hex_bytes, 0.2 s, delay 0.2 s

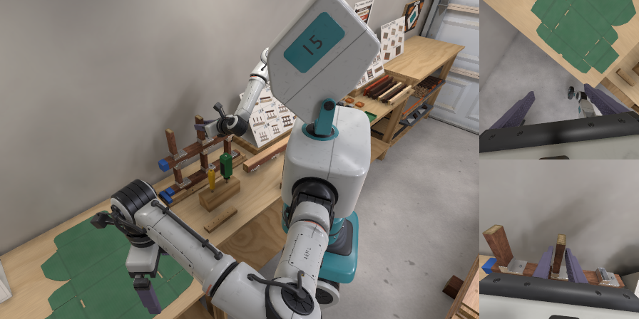R -173 704 1071, -62 42 66, 73 0 69, 31. L -184 637 339, 0 100 0, -2 0 100, 128. Base. Camera 1020, 0 64 77, 100 1 0

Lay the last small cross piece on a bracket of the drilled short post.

7FD807773800800800C20800800800800800800000800800800
